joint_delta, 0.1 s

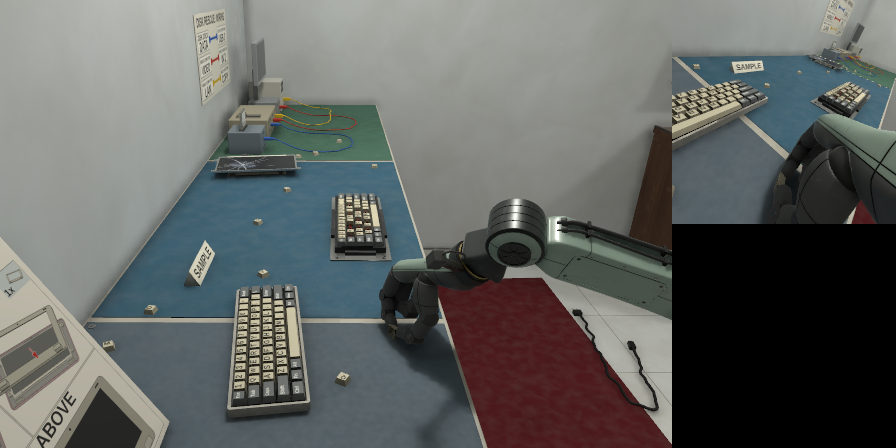R joints 28 -1 106 -20 -70 63, 532 -264 8, 33 4 -94, 12 -99 0, 3, tips 22 39 129, 24 68 131, 8 53 83, -14 50 73. Torso joints 705. Base. Camera 814 379 505, -25 -88 -41, -96 27 0

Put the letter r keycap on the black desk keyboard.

R476538479458418475497t500502499i500498499m500500500r500500500 B500500500
